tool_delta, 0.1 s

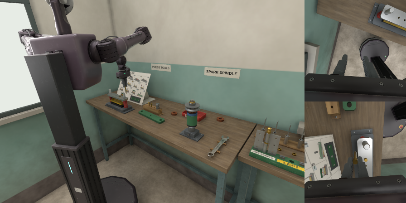R -257 348 1267, 0 100 0, -70 0 -72, 11. L -617 246 1321, 0 100 0, 87 0 -50, 38. Base. Camera 561, -3 37 93, 100 8 0

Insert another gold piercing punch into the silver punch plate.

R456521489500500500489 L500500500 B500500500
